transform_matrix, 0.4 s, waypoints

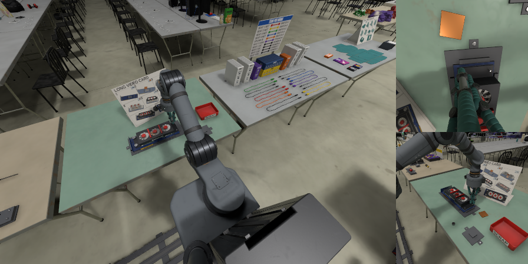R 666 0 58, -1 0 -100, -78 -63 0, 11. Base. Camera 5 135 799, 53 -28 -81, -46 -89 0
matrix: 0.630 -0.777 -0.007 0.666 -0.777 -0.630 0.001 0.000 -0.005 0.005 -1.000 0.058; gripper: 0.011
base: 0.000 0.000 0.000

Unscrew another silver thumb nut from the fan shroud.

matrix: 0.577 -0.817 -0.006 0.665 -0.817 -0.577 -0.001 0.000 -0.003 0.005 -1.000 0.049
base: 0.000 -0.001 0.000
